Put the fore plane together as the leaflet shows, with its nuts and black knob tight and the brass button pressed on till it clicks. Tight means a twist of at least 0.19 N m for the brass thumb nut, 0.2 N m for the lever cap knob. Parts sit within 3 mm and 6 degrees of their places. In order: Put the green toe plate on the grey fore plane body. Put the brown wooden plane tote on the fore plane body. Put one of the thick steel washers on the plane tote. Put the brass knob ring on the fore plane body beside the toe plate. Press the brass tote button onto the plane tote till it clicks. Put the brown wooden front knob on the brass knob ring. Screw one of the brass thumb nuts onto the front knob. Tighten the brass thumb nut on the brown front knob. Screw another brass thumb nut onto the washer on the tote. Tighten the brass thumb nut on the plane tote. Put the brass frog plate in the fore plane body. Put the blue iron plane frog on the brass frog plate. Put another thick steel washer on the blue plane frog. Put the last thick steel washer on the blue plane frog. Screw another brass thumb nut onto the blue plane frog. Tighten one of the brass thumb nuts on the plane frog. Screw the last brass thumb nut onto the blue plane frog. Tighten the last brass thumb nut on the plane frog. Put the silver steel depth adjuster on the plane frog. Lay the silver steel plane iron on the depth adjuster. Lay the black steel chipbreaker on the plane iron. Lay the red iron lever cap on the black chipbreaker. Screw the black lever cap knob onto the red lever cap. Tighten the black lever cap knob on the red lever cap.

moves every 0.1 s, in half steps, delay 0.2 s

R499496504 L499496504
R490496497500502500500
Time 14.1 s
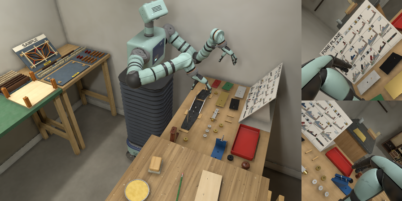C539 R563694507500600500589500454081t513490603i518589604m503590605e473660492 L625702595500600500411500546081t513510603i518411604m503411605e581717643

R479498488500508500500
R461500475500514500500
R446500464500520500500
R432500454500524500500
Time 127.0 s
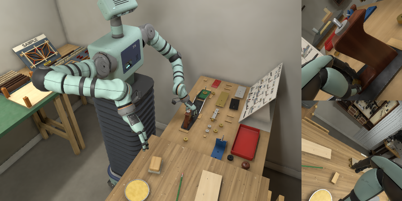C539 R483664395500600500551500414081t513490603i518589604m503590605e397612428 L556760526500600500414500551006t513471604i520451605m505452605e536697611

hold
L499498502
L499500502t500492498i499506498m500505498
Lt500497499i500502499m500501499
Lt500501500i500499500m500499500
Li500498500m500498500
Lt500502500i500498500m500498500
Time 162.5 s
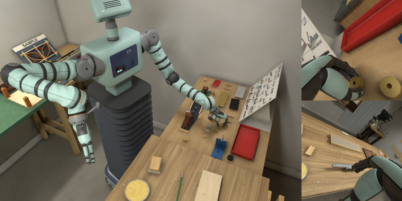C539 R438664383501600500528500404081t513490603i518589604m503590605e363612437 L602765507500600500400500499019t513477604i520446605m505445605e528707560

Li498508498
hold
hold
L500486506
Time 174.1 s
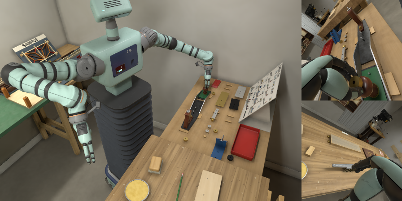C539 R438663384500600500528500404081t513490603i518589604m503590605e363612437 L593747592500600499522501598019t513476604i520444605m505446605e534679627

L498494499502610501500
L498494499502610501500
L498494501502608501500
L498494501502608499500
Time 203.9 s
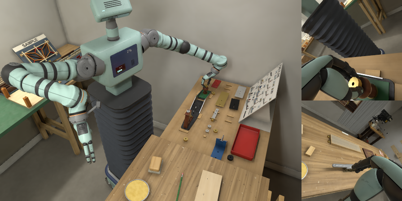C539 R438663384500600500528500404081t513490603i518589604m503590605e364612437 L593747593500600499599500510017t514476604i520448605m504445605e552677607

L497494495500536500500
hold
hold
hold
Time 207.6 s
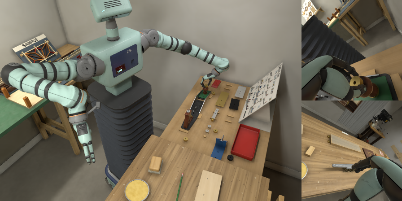C539 R438664383500600500528500404081t513490603i518589604m503590605e363612437 L593747592500600500596500529023t520479604i521443605m504443605e551676609

L497496503498408499500t494500500i499501500
L499496504498442499500m501506500
L499498502498478499500t500499500i500501500m500501500
L498498499t501488498i499507499m500505498
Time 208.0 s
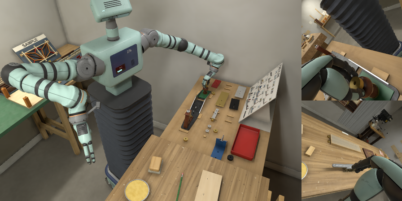C539 R438663384501600500528500404081t513490603i518589604m503590605e363612437 L593747592500600500563500578023t513481604i520443606m505446605e545675620

L498498499500508500500t502478494i498512497m499510495
L500498500500530500500t502475491i498512496m500512494
L499498502500550500500t501480494i499508497m500509496
L498498499500560500500t501479493i499510497m500510496
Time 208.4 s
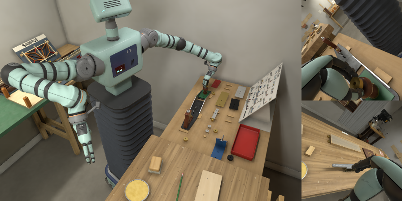C539 R438663384500600500528500404081t513490603i518589604m503590605e363612437 L593747592500600500567500575019t514478604i519446605m505447605e546676618

L498496501500562500500t501477492i499512496m499511495
L497496503501562498500t500475490i498514495m499511495
L496496505501562498500t498475490
L496496505502562501500t496475490i498516494m500508496
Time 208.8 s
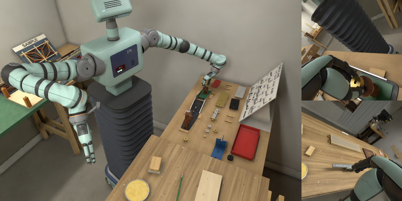C539 R438664383500600500528500404081t513490603i518589604m503590605e363612437 L593747591500600499593500537017t518477604i520445605m504450604e551676610

L496496505502562501500t494476490
L496496505501562498500
L496496505501558498500t492477491
L496496505500536500500
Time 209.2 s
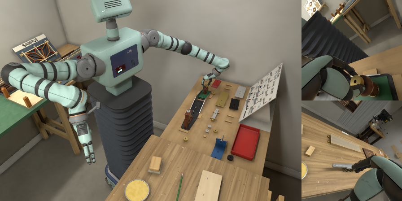C539 R438664383500600500528500404081t513490603i518589604m503590605e363612437 L593747591500600499600500498015t520475604i520445605m503450604e552677606

Lt490477490
Lt488476490m502506497
hold
Lt494482494i499513496m501505498
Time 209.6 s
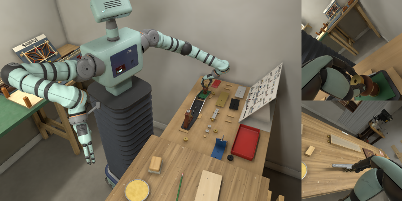C539 R438664383500600500528500404081t513490603i518589604m503590605e363612437 L593747591500600499597500477015t521475604i519444605m503451604e552677606

Lt496494498i500504499m500502499
L500496508500498500500t500501500i500499500m499500500
L500496508500496500500m499498500
Lt499502500i499498500m500497500
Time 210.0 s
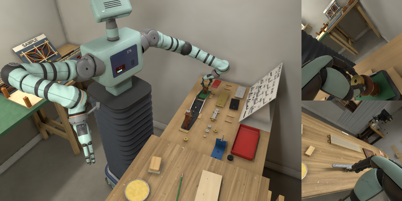C539 R438664383500600500528500404081t513490603i518589604m503590605e363612437 L593747591500600499597500478017t521477604i520443605m503451604e552677606

L498496506501498498500t499502500i499498500m500497500
Lt498505500i500494500m500492500
Lt495507501m501489500
L499498502t494505501m503488500
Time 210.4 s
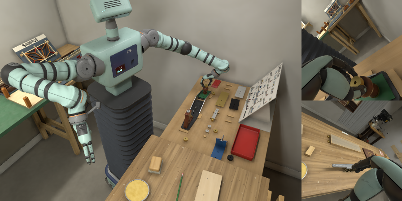C539 R438663384501600500528500404081t513490603i518589604m503590605e363612437 L593747592500600500598500479023t520479604i519441606m503446605e552677606

Lt494503501m502494501
Lt496499500i500502500m502501500
L500498500500498500500
L499498502500496500500
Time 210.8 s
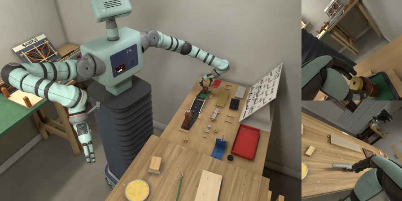C539 R438663383500600500528500404081t513490603i518589604m503590605e364612437 L593747592500600499598500479035t514484605i520437606m505436605e552677606

L499496502500496500500m500501500
L499496502500490500500
L499496502500462500500
L498496501500432500500
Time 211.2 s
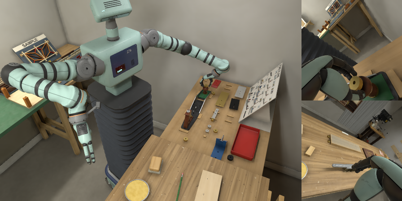C539 R438663383500600500528500404081t513490603i518589604m503590605e363612437 L593747592500600500599500484031t513483605i520439606m505439605e553677606

L498498501500420500500
L498498501498416499500t500497500i500503500m500502500
L499496502498416499500t500495500i500506500m500505500
L499496502500422500500e476490547
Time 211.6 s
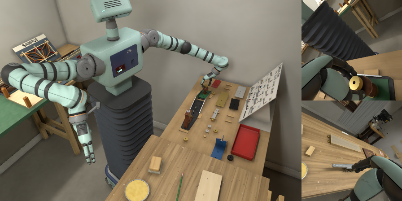C539 R438664383500600500528500404081t513490603i518589604m503590605e363612437 L593747592500600500588500548029t513482605i520440606m505440605e551676610

L498496501498450499500t500495500i500506500m500505500
L498496501498482499500t500496500i500501500m500505500
Lt499496500m501500500
L500498500500506500500t500494499i500505499m500503499
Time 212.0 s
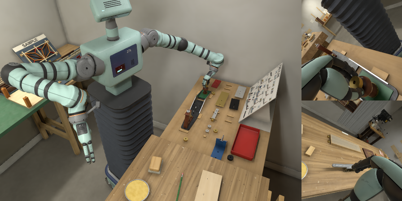C539 R438663384501600500528500404081t513490603i518589604m503590605e363612437 L593747592500600500570500572021t513478605i520444606m505444606e547675617

L500498500500526500500t501483495i499511497m500508497
L498498499500544500500t503474489i498516494m499514494
L500496500500552500500t502472488i497516494m499514494
L500496500500554500500t500471488i497517494m499514494
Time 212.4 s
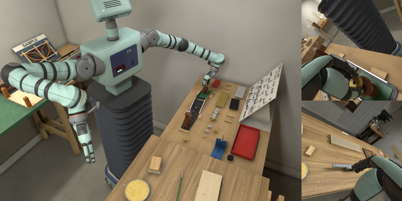C539 R438663384500600500528500404081t513490603i518589604m503590605e363612437 L593747592500600500581500558018t515476605i520446606m505445605e549675614

L498496501500554500500t498473488
L498496501500554500500t495473488
L499496504501554498500t493473488i498519493m501511495
L499496504501554498500
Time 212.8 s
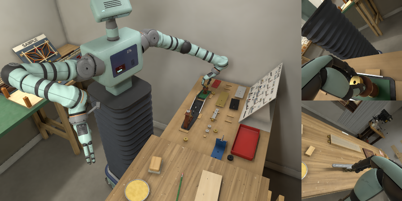C539 R438664383500600500528500404081t513490603i518589604m503590605e363612437 L593747592500600499598501521015t522474604i519444606m504448604e552676607

L499496504500556500500t488475489
L499496502500552500500
L502496494500532500500t494478490i498513495m499514494
hold
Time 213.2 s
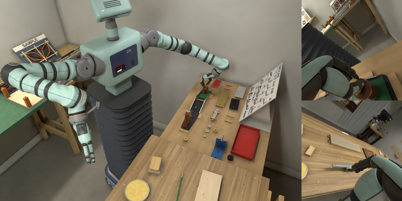C539 R438663384501600500528500404081t513490603i518589604m503590605e364612437 L593747594500600500598500480002t521466601i519454603m506447605e553676606

Lm499514494
Li499509497
Lt497484492i499509497m499515494
L499496487499496498500t495492496i500503499m499509496
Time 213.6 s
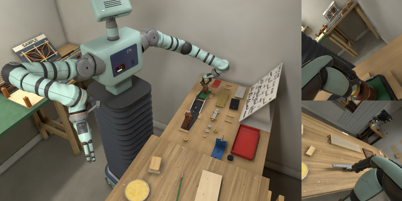C539 R438663384500600500528500404081t513490603i518589604m503590605e364612437 L593747594499600500597501475000t520463601i519455603m506447605e553676606

L499496487499494498500t493508502i501491501m499498499
L499496487498494499500t492520504i502483502m500491500
L499496487498494499500t492522503i502483501m500490500
Lt490524503i500488501m500491501
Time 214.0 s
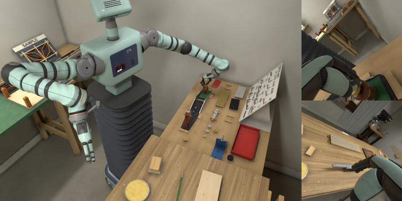C539 R438663384501600500528500404081t513490603i518589604m503590605e363612437 L593747593500600500598500478015t520471603i521445605m505442605e553676606

Lt492515500m500496500
Lt498504500m500499500
L497498503t501498500m500501500
Lt502496500
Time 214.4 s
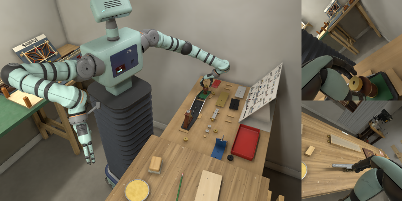C539 R438664383500600500528500404081t513490603i518589604m503590605e363612437 L594747592500600500598500479040t511489605i520437605m506436605e553676606

hold
L499498502t501498500
hold
L498496501
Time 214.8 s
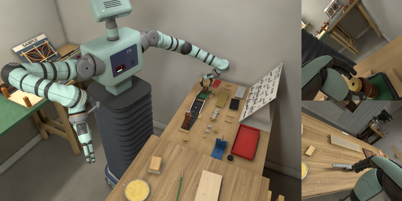C539 R438663384500600500528500404081t513490603i518589604m503590605e363612437 L593747593500600499598500479036t512485605i520437605m506437605e553676606

hold
hold
hold
L498498499500468500500t500497500i500502500m500502500
L499498498500436500500t501488498i499507499m500506499
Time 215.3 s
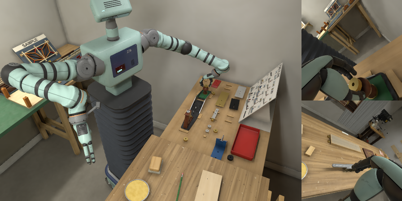C539 R438663383500600500528500404081t513490603i518589604m503590605e363612437 L593747593500600499598500479035t513485605i520437605m506437605e553676606

L498496499500426500500t500495499i500503499m500502499
L498496501500426500500t500501500i500501500m500501500
L498496501500426500500i500497501m500498501
L498496501498434499500t500504501
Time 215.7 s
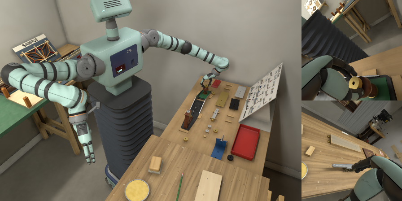C539 R438664383500600500528500404081t513490603i518589604m503590605e363612437 L593747592500600500597500524025t513478604i520441605m506440605e551676609

L498496501498464499500i500499500
L499496502498496499500
hold
hold
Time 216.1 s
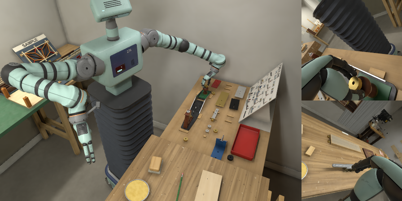C539 R438663384501600500528500404081t513490603i518589604m503590605e363612437 L593747592500600500582500558031t513483605i520439606m506439606e549676613

hold
hold
hold
hold
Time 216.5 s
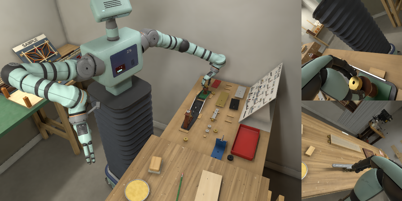C539 R438663383500600500528500404081t513490603i518589604m503590605e363612437 L593747592500600499583500556032t513483605i520439605m506439606e549676613

hold
L498496499
hold
L498498499
L498498499
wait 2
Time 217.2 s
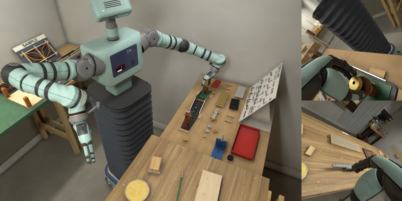C539 R438663384500600500528500404081t513490603i518589604m503590605e363612437 L593747592500600499583500556032t513483605i520439605m506439606e549676613

L498496499
L499496498t500494500i500505500m500506500
hold
Lt500494500i500505500m500506500
Lt500499500i500505500m500506500
Li500505500m500506499
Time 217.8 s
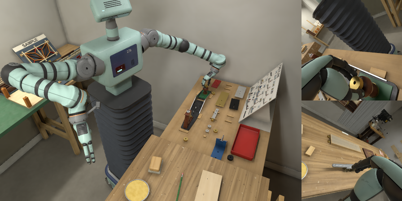C539 R438663384500600500528500404081t513490603i518589604m503590605e363612437 L593747592500600499583500556023t513479605i520443605m506444606e549676613

Lt500494499i500502500m500503499
Lt501482495i499506498m499507496
Lt503472490i498510496m499511494
L498498501500508500500t504470488i498512496m499513494
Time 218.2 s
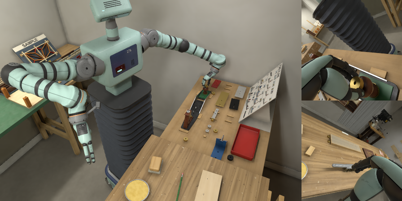C539 R438663383501600500528500404081t513490603i518589604m503590605e363612437 L593747591500600499583500556020t512478605i520445606m506446606e549676613

L498496501500520500500i498513495m499514494
L498496501500528500500
L498496501500532500500i498514495
L498496501500526500500
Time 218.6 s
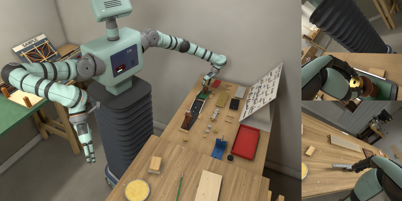C539 R438663383500600500528500404081t513490603i518589604m503590605e363612437 L593747591500600499589500545017t513476604i520445605m504447605e550676611

hold
Lt500472488m501511495
L497496503
hold
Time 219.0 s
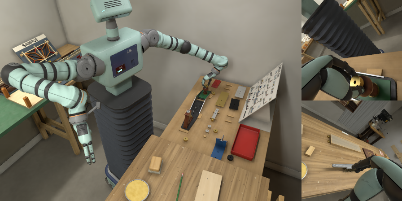C539 R438663383500600500528500404081t513490603i518589604m503590605e363612437 L593747591500600499594500534017t516476604i519445605m504448605e551676609

L497496503500506500500t498472489
L497496503500514500500
L497496503502520501500
L497496503501522498500
